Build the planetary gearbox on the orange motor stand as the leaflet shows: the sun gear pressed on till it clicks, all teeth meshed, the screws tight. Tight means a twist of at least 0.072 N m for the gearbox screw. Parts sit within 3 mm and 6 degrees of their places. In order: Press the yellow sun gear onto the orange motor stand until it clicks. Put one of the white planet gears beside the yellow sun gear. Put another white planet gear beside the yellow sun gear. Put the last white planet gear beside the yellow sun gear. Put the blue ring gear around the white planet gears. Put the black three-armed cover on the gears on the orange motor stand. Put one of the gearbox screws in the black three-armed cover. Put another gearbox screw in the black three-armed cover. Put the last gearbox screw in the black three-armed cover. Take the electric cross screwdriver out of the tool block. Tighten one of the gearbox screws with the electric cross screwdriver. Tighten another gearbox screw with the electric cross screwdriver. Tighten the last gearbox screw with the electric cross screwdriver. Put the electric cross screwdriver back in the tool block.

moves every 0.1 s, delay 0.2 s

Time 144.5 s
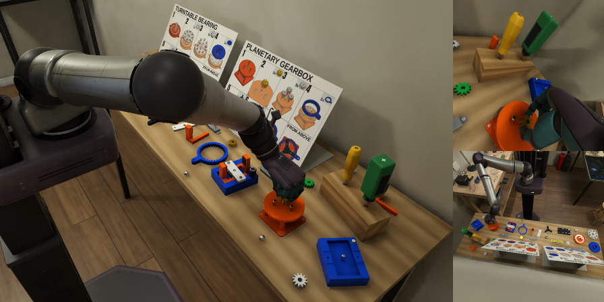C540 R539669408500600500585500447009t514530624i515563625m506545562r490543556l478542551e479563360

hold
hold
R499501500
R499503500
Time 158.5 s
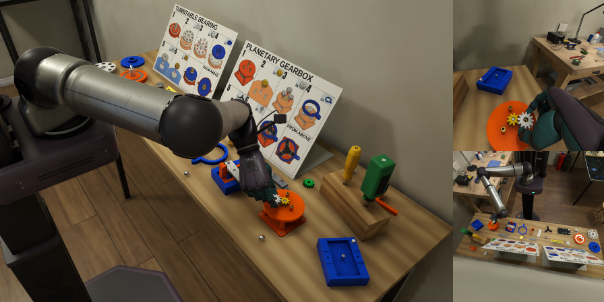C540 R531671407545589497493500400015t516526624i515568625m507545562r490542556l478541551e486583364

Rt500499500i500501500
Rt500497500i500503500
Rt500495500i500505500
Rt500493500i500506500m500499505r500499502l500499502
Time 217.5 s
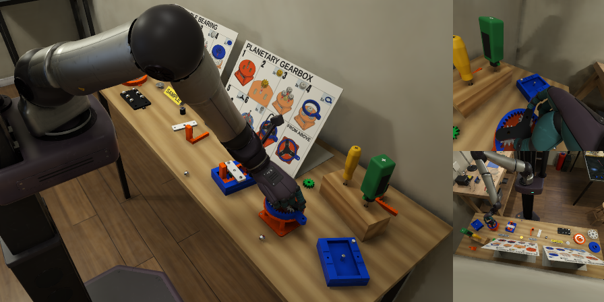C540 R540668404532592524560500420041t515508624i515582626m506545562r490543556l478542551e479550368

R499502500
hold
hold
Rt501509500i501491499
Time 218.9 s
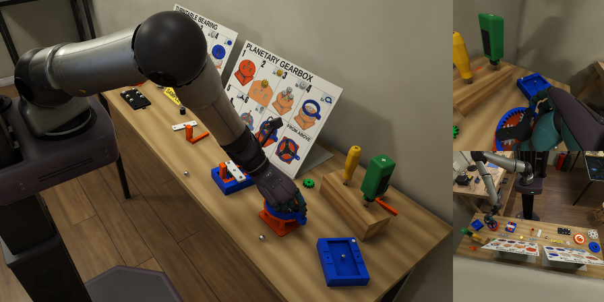C540 R541670404532592524560499420053t515501624i515593626m506544568r490542560l478541554e480552368

hold
Rr500500502
Rr500500502l500500502
hold
Rr500499501
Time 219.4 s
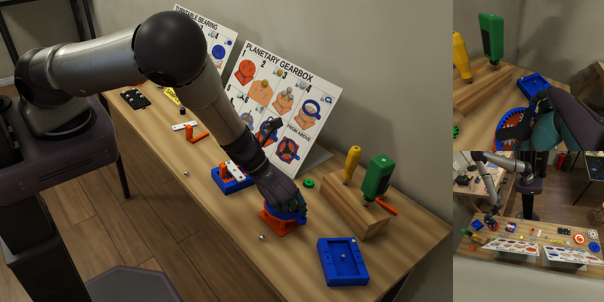C540 R541670404532592524560499420052t515501624i515593626m506544574r490541565l478540558e480552368

Rl501499501
hold
R498494500
R498487502t500506500i500495500
R499478510498498501500t500512500i500489500
R500473521497495503500t500512500i500489500
R501475539495491506500t500511500i500489500e502476528
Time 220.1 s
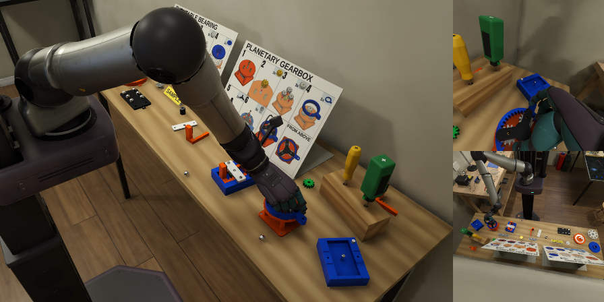C540 R540668404532592524560499420048t515504624i515590626m506544574r490540566l479539560e480551368

R502481555493487508500t500510500i500488500e509483538
R502489566491485509500t500509500i500488500e515492545
R501497572490483510500t500509500i500487500e519500549
R496505573490483510500t500509500i500494500
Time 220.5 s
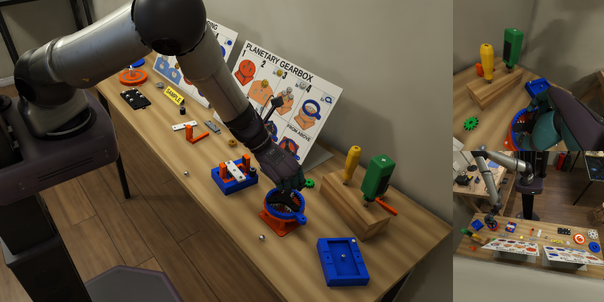C540 R541661416524595521568499427026t515518625i515574626m506544574r490540566l479539560e480544375

R491513571489483510500t500509500i500494500
R483523565489483509500t500503499i501494499l500500499
R478532558488483508500t500503500i500497500
R476539544489484507500t500503499i500496499e519533542
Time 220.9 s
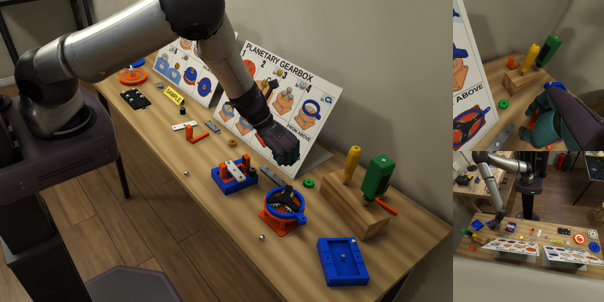C540 R540663438510599513580500440010t515529625i515565626m506544574r490540566l479539560e486545391

R477542531490486505500t500502500i500501500
R483537518493490504500i500501500
R490528508496494502500
R495517503
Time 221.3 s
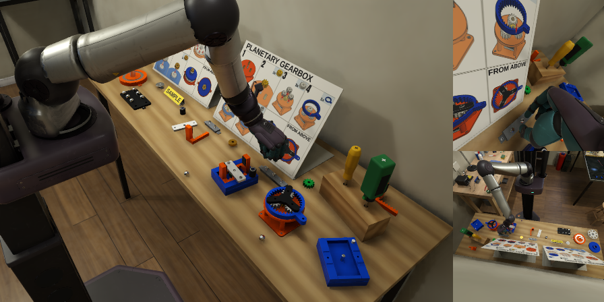C540 R533675452501600502589500455006t515531624i516561625m506544574r490540566l479539559e492554405

hold
hold
hold
hold
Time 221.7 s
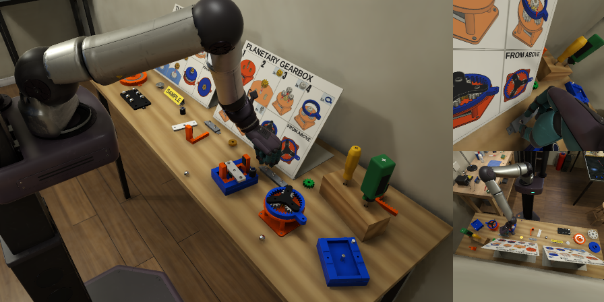C540 R531681453500600500591500458007t515531624i516562625m506544574r490540566l479539559e495559409

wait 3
R500499499
hold
hold
R500503499
R500507499
R500511500
R499511500
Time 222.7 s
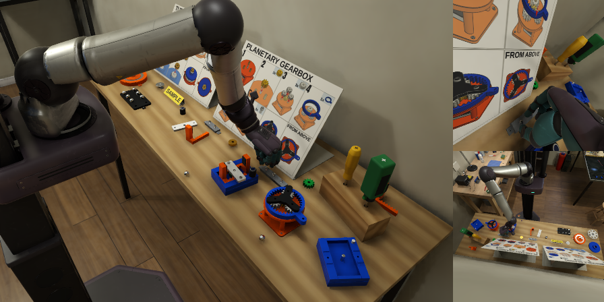C540 R531681453500600500591500458007t515531624i516562625m506544574r490540566l479539559e495560409

R499508500
hold
hold
hold
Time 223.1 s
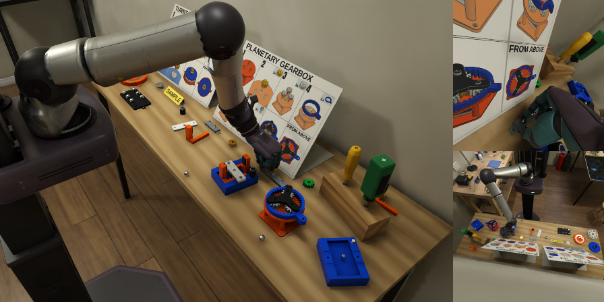C540 R532685453500600500591500458007t515531624i516562625m506544574r490540566l479539559e495562410

hold
Rt500504500i500495500
hold
Rt500504500
Rt500503499i501497499
Rt500504499i501495499m500500497r500501498l500501498
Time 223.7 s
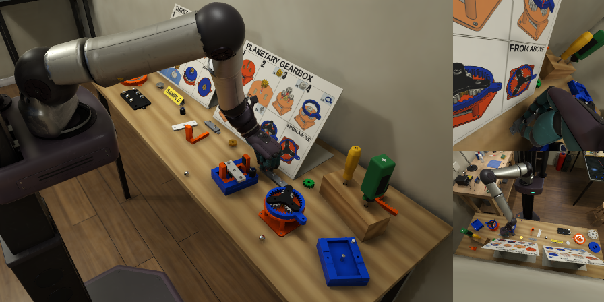C540 R532685453500600500591500458003t515534624i516559626m506544574r490540566l479539559e495563410

Rt500504499r500500497
Ri500496499m500500497r500500497l501500497
Rt500504499m500500497r500500497l500500498
Ri500496499m500500497l500500498
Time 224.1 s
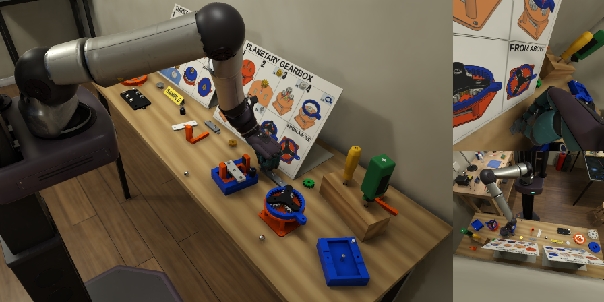C540 R532685453500600500591500458000t515536624i516556625m506544572r490540564l479540558e495563410

Rm500500497r500501498l500501498
hold
hold
R499495500t500502500i500498499
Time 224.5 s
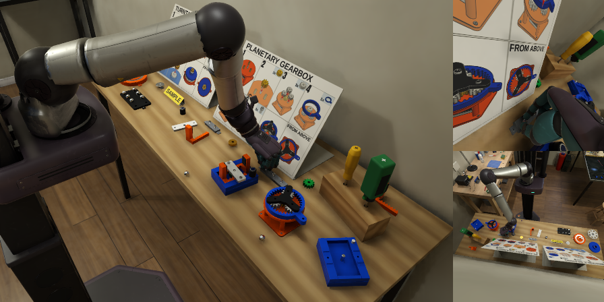C540 R532685453500600500591500458000t515536624i516556626m506544568r490541561l479540555e495563410

R499490499i500499499m500500501r500500501l500500501
R499481499t501501500m500499502r500500502l500499502
R500473497m500499503e494481491
R502462490t501502499r500500502l500499502
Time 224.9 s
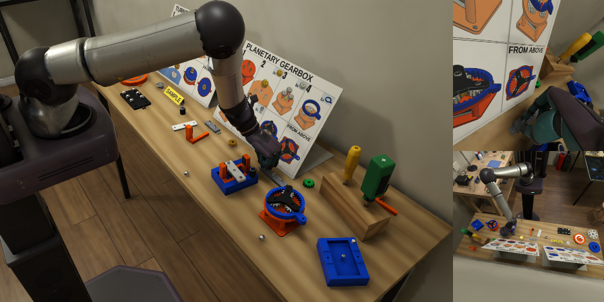C540 R531684453500600500591500458000t515535624i516556625m506544568r490541561l479540555e495562410

R504453481t500504498i500497499
R506450468t500505499i500496499m500500499r499500499l501501499
R508453457i501496499m500501498
R510461446r500501498l500501498e474463459
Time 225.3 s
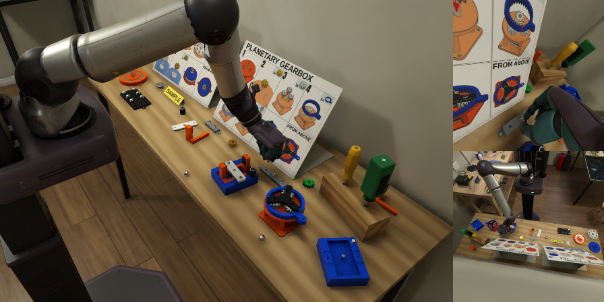C540 R532672450500600500591500458000t516536624i516557625m507543571r490541563l478539557e492554406

R512469440m500500498r500501498e474470458
R513478435t500503499e476477458
R514485433t500502499i500497499e478482461
R513494432i500498499m500500501r500500501l501499501e481489463
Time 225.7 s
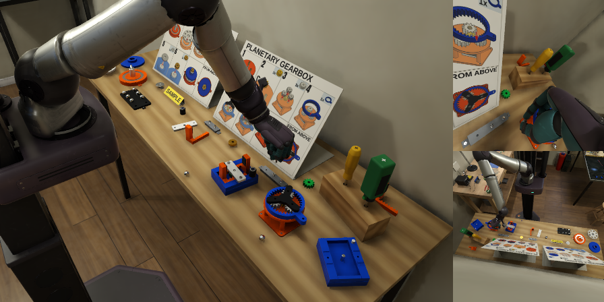C540 R536660434500600500591500458000t515536624i516557625m507544568r490541560l478540555e484541394

R513501433t501501500i500499500m500500502r500499502e484496466
R511509441t501504499i500497499e490504470
R509514452i501496499
R505518469m500500499r500501499l500501499
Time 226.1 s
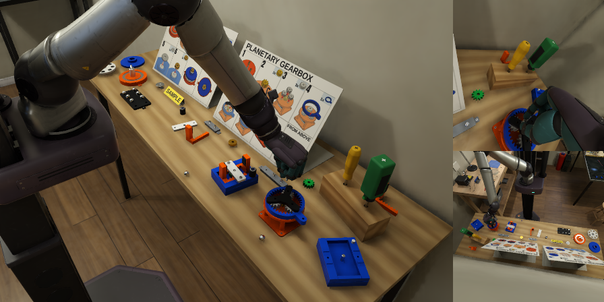C540 R540658413500600500591500458000t516536624i516557625m507544569r490541562l479540556e478537382

R502518483i500496499
R500513493t500503499
Ri500497499
Rt500502499
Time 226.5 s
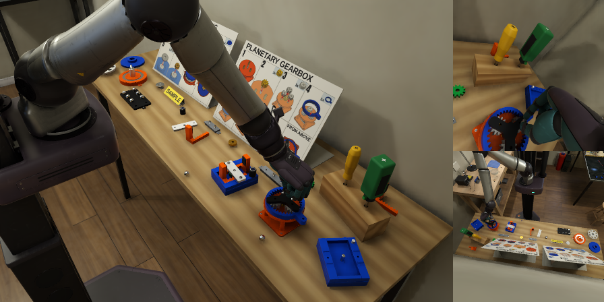C540 R542663402500600500591500458000t516536624i516557625m507544569r490541561l478540555e477540376

Ri500498500m500500501r500499501l501499501
hold
Rt500504499i500496499
hold
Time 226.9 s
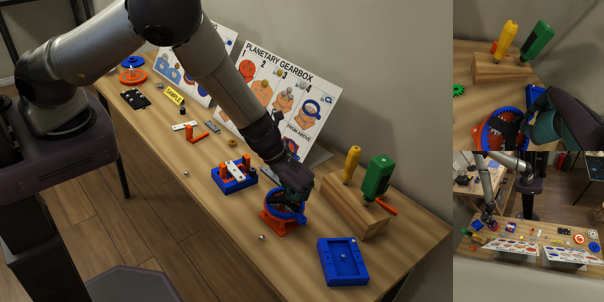C540 R542665402500600500591500458000t516536624i516557626m507544569r490541561l479540556e478541376

Rt500503500i500497499
Rt500502500i500498499
Rm500500501r500500501l500500501
Ri500499500
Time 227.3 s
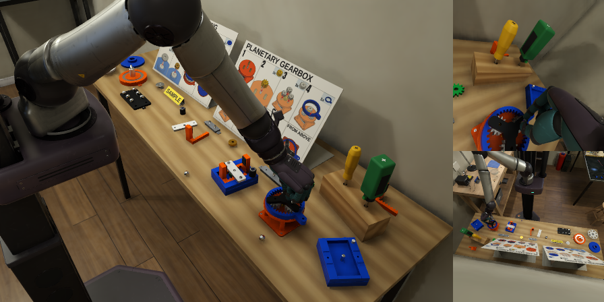C540 R542665402500600500591500458000t515536624i516556626m507544569r490540562l479539556e478541376

R498499500t500501500m500500502r500500501l500500501
Rr500500501l500500501
Rr500500501
Rm500500501r500500501
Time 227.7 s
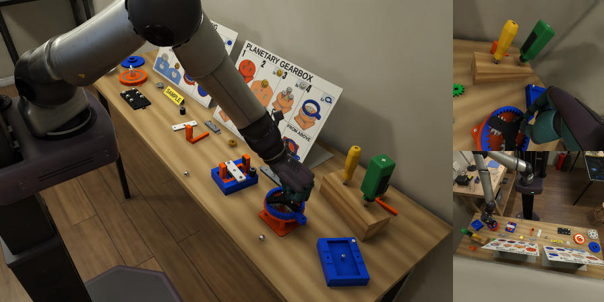C540 R542665402500600500591500458000t515536625i516557626m507544571r490540563l479539557e478541376

Rr500500501l500500501
hold
R499501500
R499502500
hold
Rm500500501
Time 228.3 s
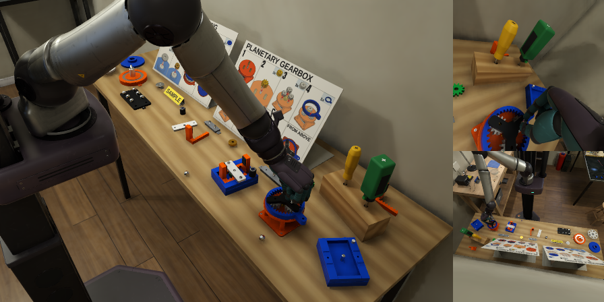C540 R542665402500600500591500458000t515535625i516557626m507544572r490540564l478539558e478541376

Rr500500501
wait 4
R499499499
hold
hold
hold
R499501500
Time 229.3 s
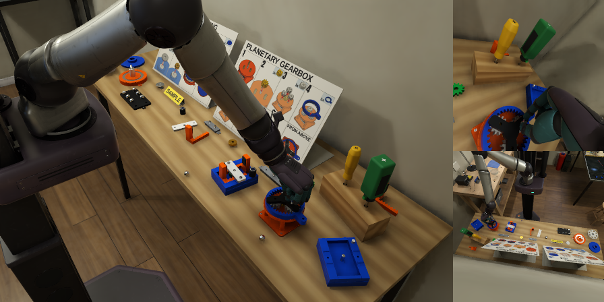C540 R542665402500600500591500458000t515535625i516557626m507544573r490540565l478539558e478542375

R499503500
hold
R498502500
hold
hold
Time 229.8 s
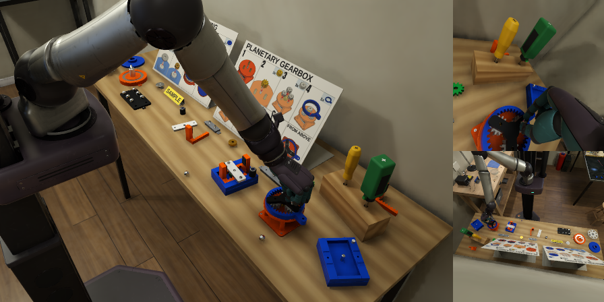C540 R542666402500600500591500458000t515535625i516557626m507544573r490540565l478539558e479542375

hold
hold
R499501500
R499502500i500499500
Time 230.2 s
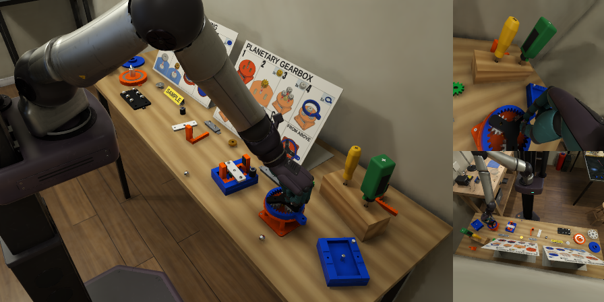C540 R542667402500600500591500458000t515535625i516557626m507544573r490540565l478539558e479543375

R499502500t500501500
Rt500499500i500501500
Rt500496500i500503500
Rt500494500i499506500
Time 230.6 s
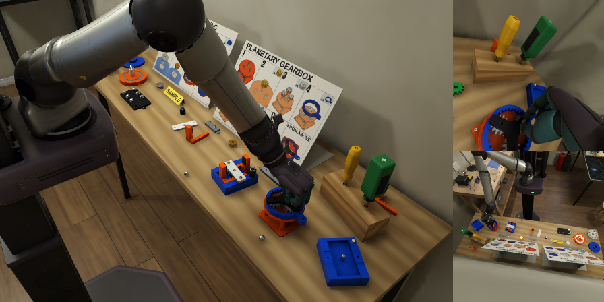C540 R542667402500600500591500458000t515535625i516557626m507544573r490540565l478539558e479543375

Rt500494499i499507499
Rt500496500i499507499m500500501r500500501l500500501
Rt499500500
Rt500502500i500501500
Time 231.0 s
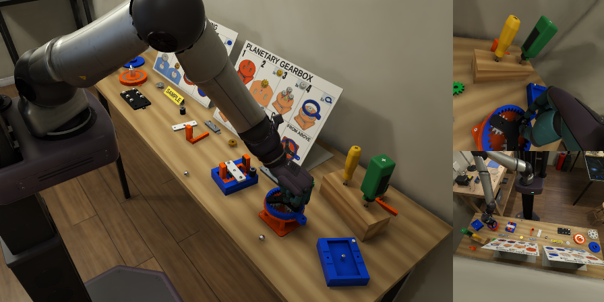C540 R542667402500600500591500458007t515530625i515561626m507544573r490540565l478539558e479543375

Ri500498500
Rl501500500
hold
hold
R499494500
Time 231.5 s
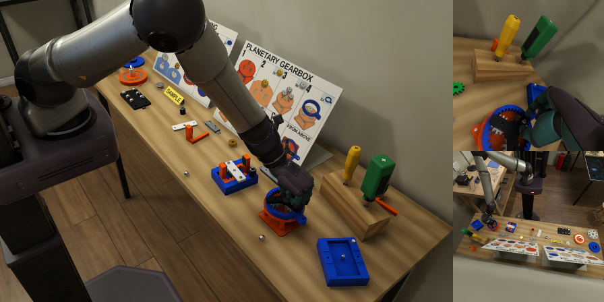C540 R542667402500600500591500458008t515531624i515563625m507544574r490540566l479539559e479543375

R498488501
R497480508
R496475518e493483509
R494477535
R492483549
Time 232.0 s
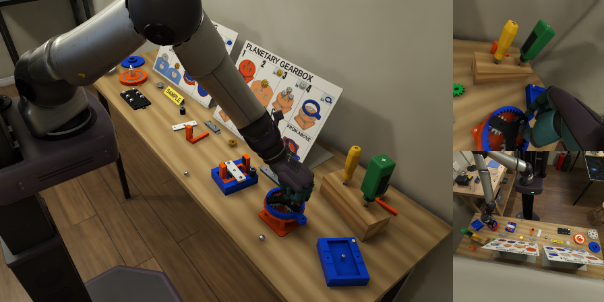C540 R542664403500600500591500458008t515531624i515563625m507544574r490540566l479539559e478541376

R490492560
R489501565e517507534
R489510566e522517536
R489519564e525525537
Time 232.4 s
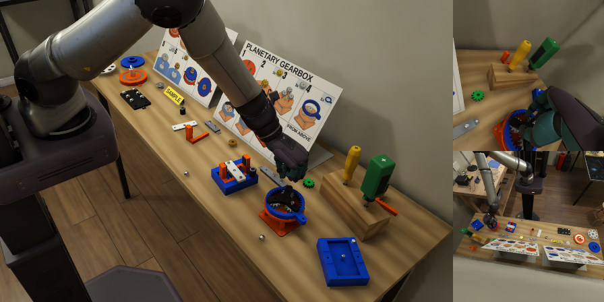C540 R540659418500600500591500458008t515531624i515563625m507544574r490540566l479539559e479537383

R490530559e527533538
R491539551e527540537
R493543538e523540531
R495542525e519539524
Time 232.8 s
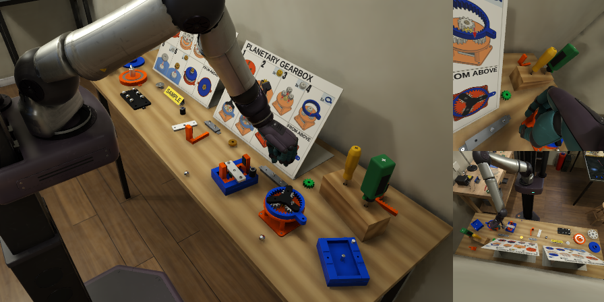C540 R537665438500600500591500458008t515531624i515563625m507544574r490540566l479539559e486544394

R497535513
R498526506
R498516502
hold
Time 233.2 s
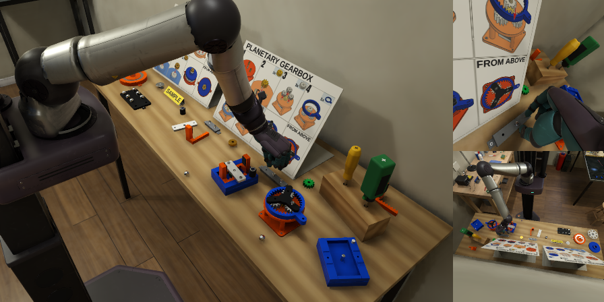C540 R536678446500600500591500458008t515531624i515563625m507544574r490540566l479539559e493556402

hold
hold
hold
R500503500
R500507500
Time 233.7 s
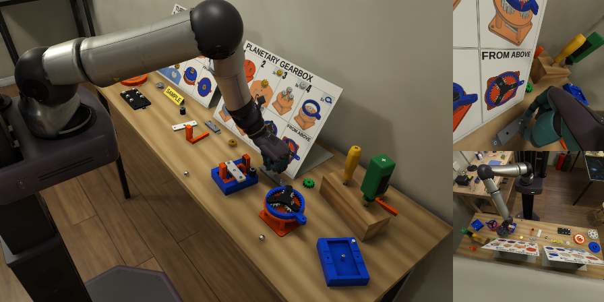C540 R536681446500600500591500458008t515531624i515563625m507544574r490540566l479539559e494559404

R500511500
R499511500
R499508499
hold
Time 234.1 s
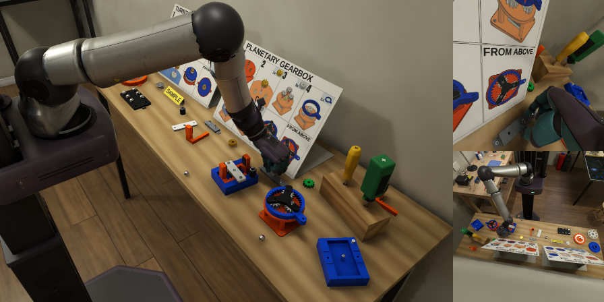C540 R536683447500600500591500458008t515531624i515563625m507544574r490540566l479539559e495561404

hold
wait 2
Rt500504500i500496500
hold
Rt500504500
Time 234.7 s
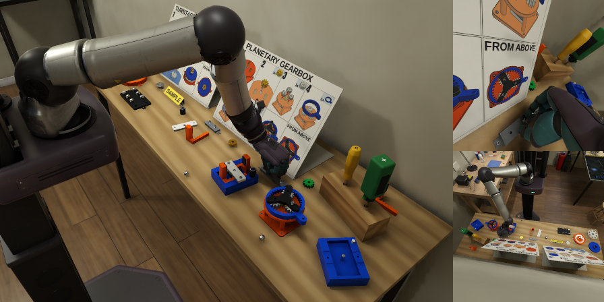C540 R536685446500600500591500458008t515531624i515563625m507544574r490540566l479539559e495562405

Rt500501500i500499500
Rt500504499i501496499m500500498r500500498l500500498
Rt500504499m500500497r500500497
Ri500496499m500500497l500500497
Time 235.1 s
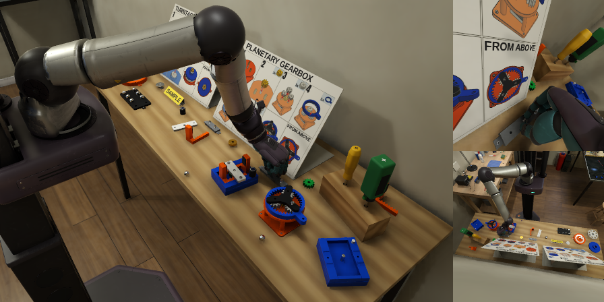C540 R536685446500600500591500458002t515535624i516560625m507544574r490540566l479539559e495562405

Rt500503499i500497499m500500497r500500497
Rm500500497r500500497l500501498
Rm500500497l500501498
Rr499501498
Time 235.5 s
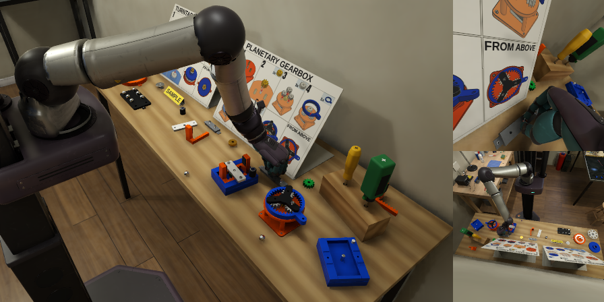C540 R536685446500600500591500458000t515537624i516557625m507544570r490540562l479539556e495562405

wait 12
R499495500
R499489500
R499480499
R500471497
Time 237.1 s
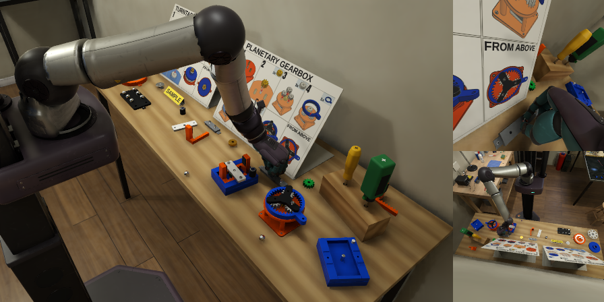C540 R536685446500600500591500458000t515537624i516557625m507544568r490541560l478540554e495562405

R501459490e487468485
R502450481e482460478
R504448468e477456470
R505452455e473457465
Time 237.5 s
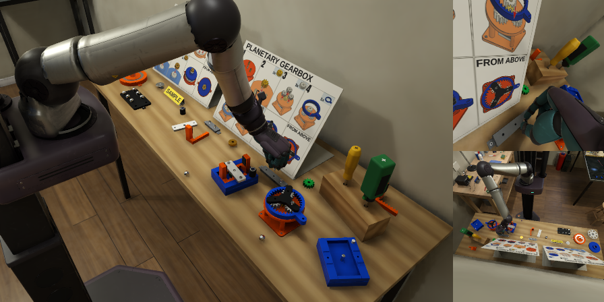C540 R537675445500600500591500458000t515537624i516557625m507544568r490541560l478540554e493556403

R507464443e473465461
R508477436e475474461
R508492438e481486464
R506503445
